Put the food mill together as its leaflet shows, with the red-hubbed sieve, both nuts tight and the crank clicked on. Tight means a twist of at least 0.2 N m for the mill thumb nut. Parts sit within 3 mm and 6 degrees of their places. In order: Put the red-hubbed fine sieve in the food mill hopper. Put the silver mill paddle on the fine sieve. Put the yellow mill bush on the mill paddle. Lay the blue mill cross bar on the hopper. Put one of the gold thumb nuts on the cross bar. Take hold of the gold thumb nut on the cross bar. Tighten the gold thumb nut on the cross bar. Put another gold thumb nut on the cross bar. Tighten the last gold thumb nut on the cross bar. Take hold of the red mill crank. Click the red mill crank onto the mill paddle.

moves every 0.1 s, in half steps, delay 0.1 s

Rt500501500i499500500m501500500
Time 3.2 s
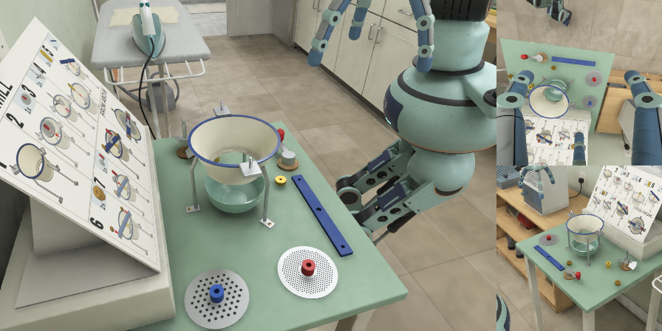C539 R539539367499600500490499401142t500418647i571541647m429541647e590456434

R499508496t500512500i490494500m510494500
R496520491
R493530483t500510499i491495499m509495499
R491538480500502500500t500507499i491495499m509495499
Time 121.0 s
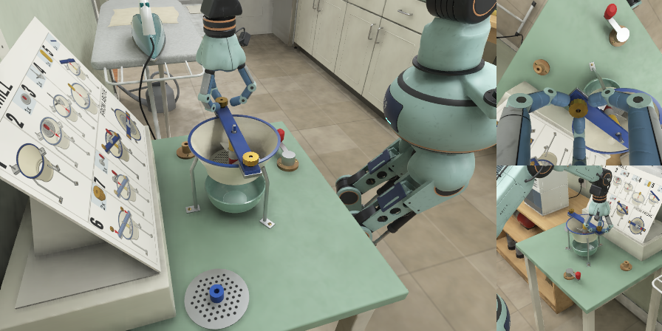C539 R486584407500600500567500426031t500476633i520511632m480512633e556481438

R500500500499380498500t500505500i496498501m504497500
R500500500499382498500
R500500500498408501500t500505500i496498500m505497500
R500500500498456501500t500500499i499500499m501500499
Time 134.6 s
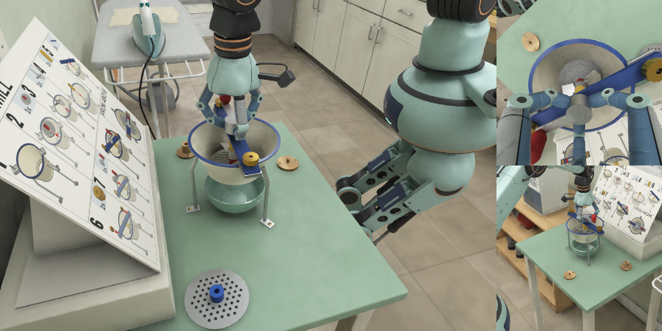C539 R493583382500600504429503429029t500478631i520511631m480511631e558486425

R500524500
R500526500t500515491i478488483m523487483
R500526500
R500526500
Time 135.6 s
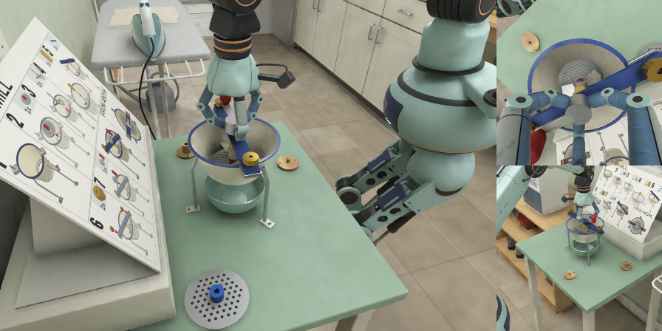C539 R493583382500600504429503429029t500478631i520510631m481511631e558486425

R500492500
hold
hold
R500498500
R500502500t500512492i482491487m517489487
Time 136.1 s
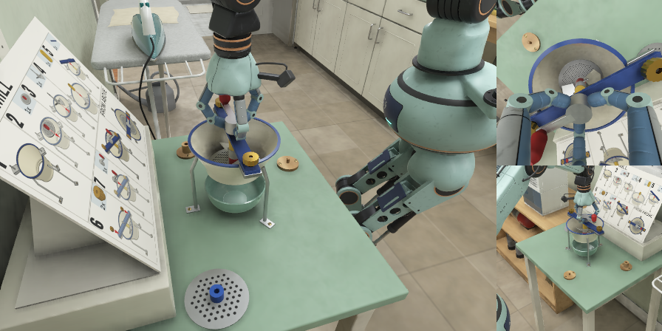C539 R493583382500600504429503429028t500478631i520510631m481511631e558486425

Rt500504498i493497497m507496497
R500502500t500499500i501500500m499500500
Rt500497500i503502500m497501500
R501498502t500499500i500501500m500501500
R500478500t500498500i501501500m499501500
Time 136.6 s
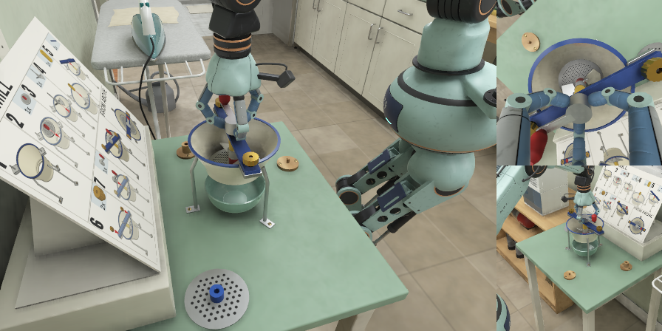C539 R492583382500600504429503429033t500476631i522511631m479512632e558486425

R500456500t500493500i505504501m494504500
R500436500498500501500t500492501i506504501
R505428504497500499500m495503501
R522422514t500498501m497501501
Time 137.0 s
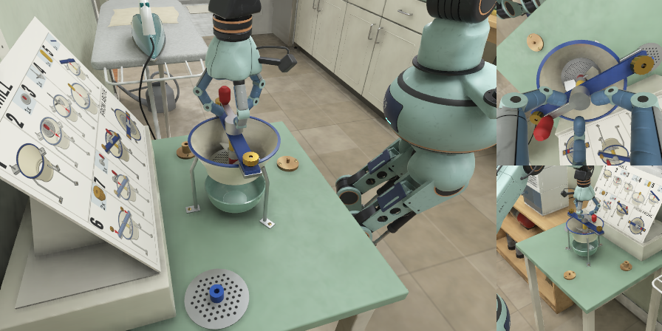C539 R493573383499600504429502429045t500469632i526514632m474515632e561480427

R544424528497500499500i501501500
R567440541
R580460550497500499500
R573472547
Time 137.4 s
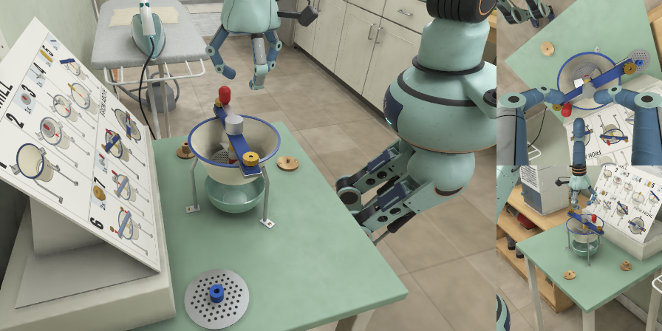C539 R503558389499600501429500429048t500468633i528515632m472516633e573465436

R564478541499500498500
R551484533
R536488524
R519494514
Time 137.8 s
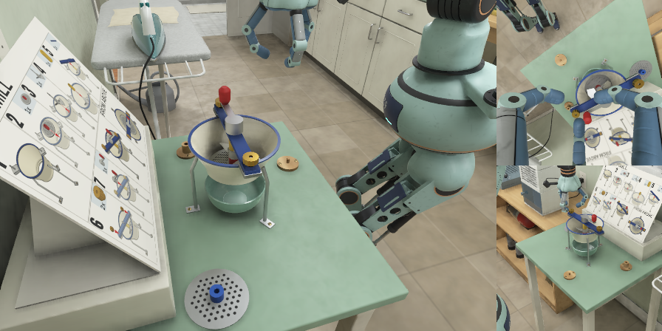C539 R516554398499600500429499429048t500468633i528515632m472516633e583457444

hold
hold
hold
hold
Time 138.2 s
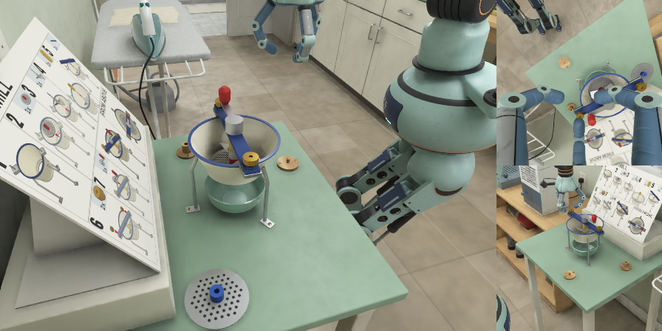C539 R518554399500600500429500429048t500468633i528515632m472516633e583457444

hold
hold
hold
hold
